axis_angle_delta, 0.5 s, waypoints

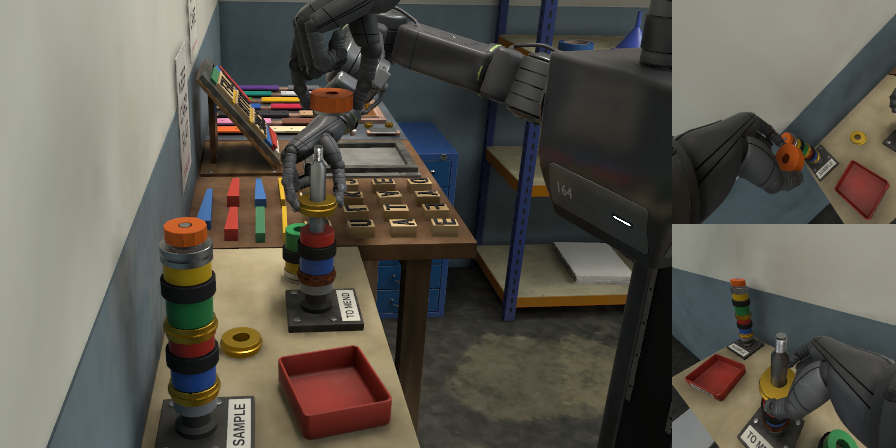R 485 -91 1011, 0 59 -81, 100 -1 0, 27, tips 12 13 104, 12 68 105, 5 36 56, -8 34 51, -17 33 47. L 550 119 1194, 0 0 -100, -93 36 0, 20, tips 14 -17 105, 13 -61 105, 5 -37 53, -8 -36 47, -18 -35 42. Base. Camera 782 724 1346, -34 -86 -39, -93 36 3

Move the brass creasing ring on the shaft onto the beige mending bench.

right position: 0.5 -0.9 10.3; rotation: 0.61 -0.52 0.60 0.1; gripper: 1.2; thumb: 0.2 2.2 -0.5; index: 0.2 -2.2 -0.4; middle: 0.0 0.1 -0.3; ring: 0.0 0.0 -0.3; little: 0.0 0.0 -0.2
left position: 0.0 0.0 0.0; rotation: 0.81 -0.58 0.05 0.1; gripper: 0.5; thumb: 0.1 -2.2 -0.6; index: 0.3 2.2 -0.7; middle: 0.0 0.0 0.0; ring: 0.0 0.1 0.1; little: 0.0 0.0 0.0
base: 0.0 0.0 0.0
